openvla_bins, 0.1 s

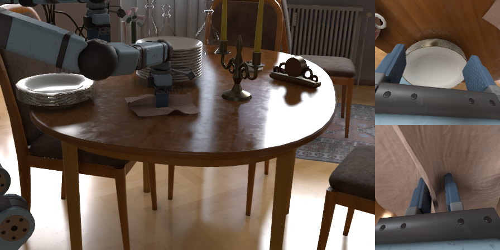R -88 -75 1668, -2 94 35, 25 35 -90, 24. L -313 -292 1760, -2 94 35, 53 31 -79, 94. Camera 1315, 2 -94 -35

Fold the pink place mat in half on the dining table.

128 128 128 128 128 128 40 128 128 128 128 128 128 255
